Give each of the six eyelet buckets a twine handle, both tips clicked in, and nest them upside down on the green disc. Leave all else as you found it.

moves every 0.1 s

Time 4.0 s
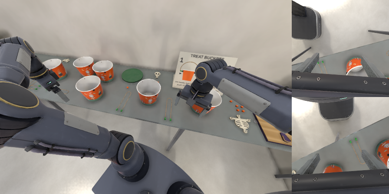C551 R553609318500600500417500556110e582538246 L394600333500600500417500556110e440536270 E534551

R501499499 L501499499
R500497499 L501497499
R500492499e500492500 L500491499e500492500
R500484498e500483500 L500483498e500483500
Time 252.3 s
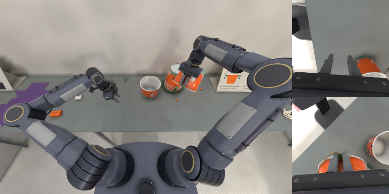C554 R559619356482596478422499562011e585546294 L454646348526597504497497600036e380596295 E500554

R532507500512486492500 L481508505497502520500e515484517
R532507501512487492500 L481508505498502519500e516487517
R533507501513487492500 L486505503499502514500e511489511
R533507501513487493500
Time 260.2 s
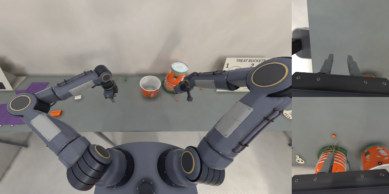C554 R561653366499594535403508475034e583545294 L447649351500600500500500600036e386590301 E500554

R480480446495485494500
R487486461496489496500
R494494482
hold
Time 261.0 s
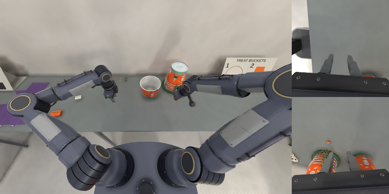C554 R556648354499595531408511463034e582539283 L446648351500600500500500600036e385590301 E500554

R499499499 B500534500
R496499499500500499500 B500548500
B500556500
B500558500
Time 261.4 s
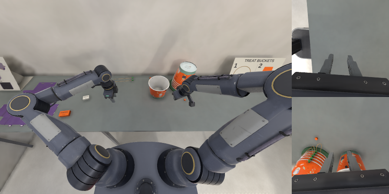C554 R556648354500595531408511463034e585539283 L447649351500600500500500600036e389590301 E500554

B500554500
R502499499 B500544501
B500530501
L502499499 B500513500
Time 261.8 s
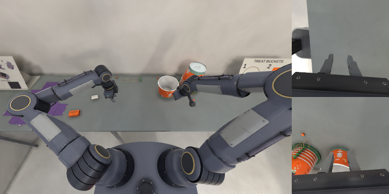C554 R558648353500595531408512463034e584539283 L448649351501600500500500600036e388590302 E500554

hold
hold
hold
hold
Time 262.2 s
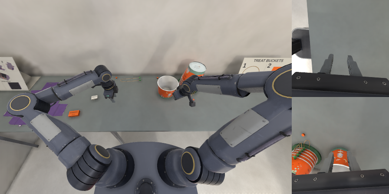C554 R557648354500595531408511463034e582539283 L447649351500600500500500600036e386590301 E500554

hold
hold
hold
R492501509499493497506 L480499496500497500489
R484503519497487494500 L459499494500494500500e481499471
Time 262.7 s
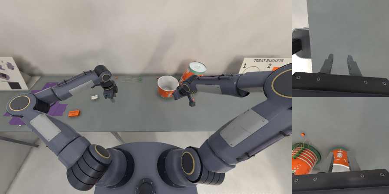C554 R556648355500595530409512461034e581540284 L444648350500600500499500600036e384589300 E500554

R479504525496483492500 L446500492500492500500e478500463
R480503525496483491500 L450500493500493500500e482501467
R481503525497483492500 L469499494500495501500
R481503525497483492500 L488499497500498501500
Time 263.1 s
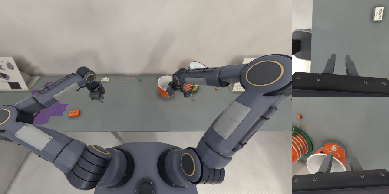C554 R548650365504597525423519439040e578545298 L426649348500600500489500599025e377589286 E500554

R482504525496484492500
R481503525496483492500
R481503525497483492500
R483503523497485493500
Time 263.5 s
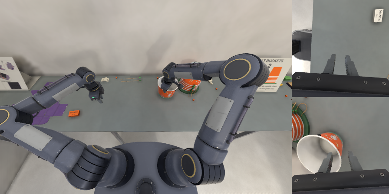C554 R540652376510597521442523422040e572552309 L425649348500600500489500599025e377589286 E500554

R489502514498490495500
R496500505
hold
hold
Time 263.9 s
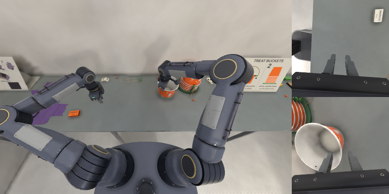C554 R537652380513597520451524416040e569555313 L425649348500600500489500599025e377589286 E500554

R502512502
R503525505
R504532506
R504528505
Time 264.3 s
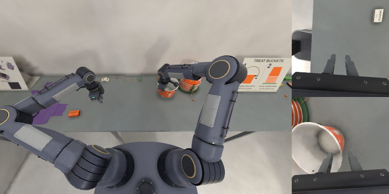C554 R537660382513597520450524417040e568559317 L425649348500600500489500599025e377589286 E500554

R503517502
hold
hold
R501499499500500500460
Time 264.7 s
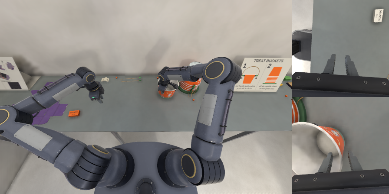C554 R538665382513597521450524417040e568561319 L425649348500600500489500599025e377589286 E500554

hold
hold
hold
hold
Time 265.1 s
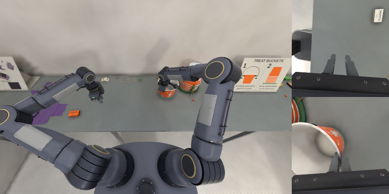C554 R538665383513597520450524417005e568562319 L425649348500600500489500599025e377589286 E500554

hold
hold
hold
R500482496500499500500
R499467493500497500500
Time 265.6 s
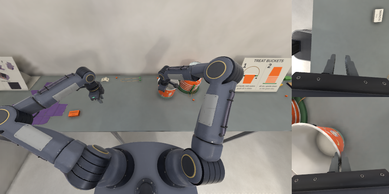C554 R538661382512597521451524416005e568560317 L425649348500600500489500599025e377589286 E500554

R497469491501491500500
R496486489500485500500
R496496488500481500500
R496498487500480501500
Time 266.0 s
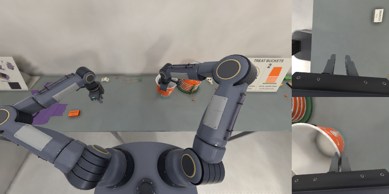C554 R536655378507597523471524408005e571555312 L425649348500600500489500599025e377589286 E500554

R495499485500480500500
R495499484500481500500e513499494
R495499484500481500500
R495499484500481500500
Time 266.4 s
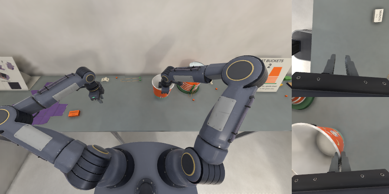C554 R534655372502597524493524403005e576554309 L425649348500600500489500599025e377589286 E500554

R495500485500480500500
R495500485500480500500
R495500485500480501500
R495502485500482501500
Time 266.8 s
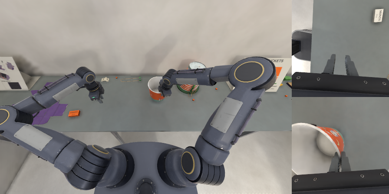C554 R531655366494597523524524406005e580554307 L425649348500600500489500599025e377589286 E500554

R497513487500485500500
R498523491500490500500
R499525494500495500500
R500518497500499500529
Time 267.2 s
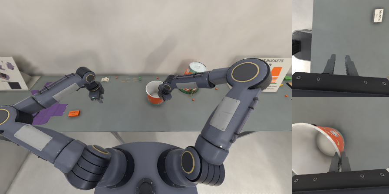C554 R530663363491597522536524410005e582557309 L425649348500600500489500599025e377589286 E500554

R500508498
hold
hold
hold
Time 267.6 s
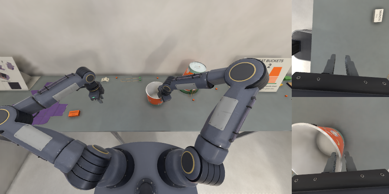C554 R530665363491597522535524410029e581557310 L425649348500600500489500599025e377589286 E500554

hold
hold
hold
R501495499 L500499499500500500509
R502488497
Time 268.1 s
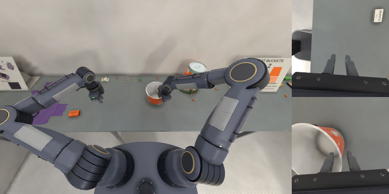C554 R531664363491597522535524410034e581557310 L425649348500600500489500599025e377589286 E500554

R504471492
R508456487 L501499499
R516452484
R525461481
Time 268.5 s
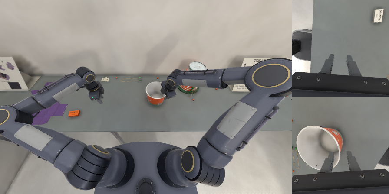C554 R534649359491597523535524410034e585549298 L425649348500600500489500599034e377589286 E500554

R533486478
R535508477
R525513484
hold
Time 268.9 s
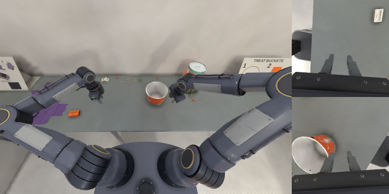C554 R546648351491597522535524410034e590545287 L425649348500600500489500599034e377589286 E500554

R501500498
L500499499
B501500500
B509500500
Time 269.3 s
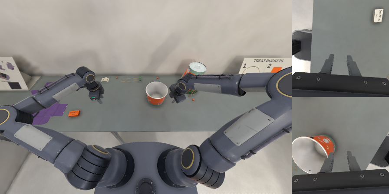C554 R546648351491597522535524410034e590545287 L425649348500600500489500599034e377589286 E500554

B523500500
B539500500
B550500500
B555500499
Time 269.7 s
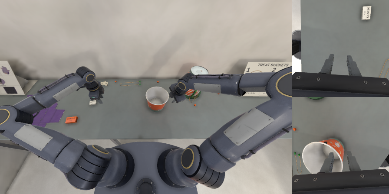C554 R546648351491597522535524410034e590545284 L425649348500600500489500599034e377589284 E500554

B553500499
B544500500
B531500500
B514500500
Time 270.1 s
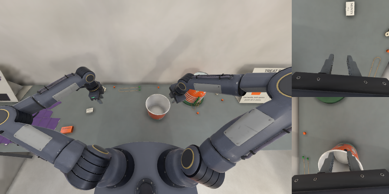C555 R546649349491597522535523409034e590545285 L425649347500600500489500599034e377589284 E500554

hold
hold
hold
hold
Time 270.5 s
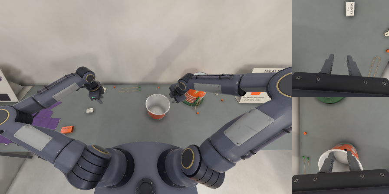C554 R546648350491597522535524410034e590545287 L425649348500600500489500599034e377589286 E500554

hold
hold
hold
L508510517500500500488
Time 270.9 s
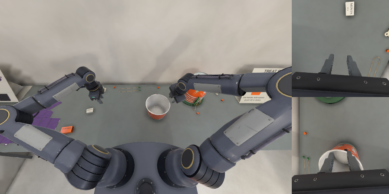C554 R546648351491597522535524410034e590545287 L425649348500600500489500599034e377589286 E500554

L517522535
L522529545e521524547
L522528545e523526544
L521528544501501500500e526524541
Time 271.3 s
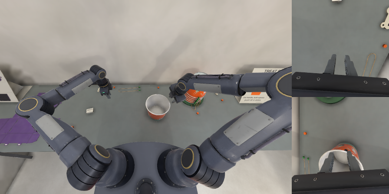C554 R546648350491597522535524410034e590545287 L434660366500600499489501599022e385597302 E500554

L521527545e530523540
L521528545e532524537
L521527544e536523536
L520528544e539521533
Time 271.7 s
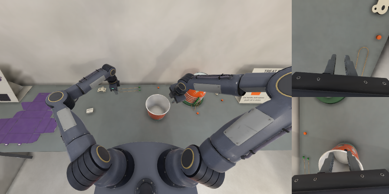C554 R546649350491597522535524410034e590545287 L442672385500600499490501599022e397607318 E500554

L521528545e543523531
L520528545
L519525542501501500500
L513516527
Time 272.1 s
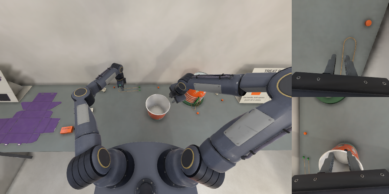C554 R546648350491597522535524410034e590545286 L450683402500600499491501600022e417615330 E500554

L505506510
hold
hold
L491510497
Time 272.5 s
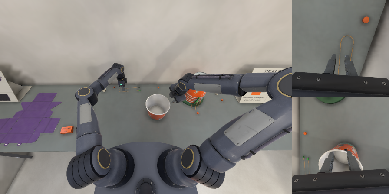C554 R546648350491597522535524410034e590545287 L450684403500600500491500600022e420616331 E500554

L484521495
L485526495
L494521497
L499512499
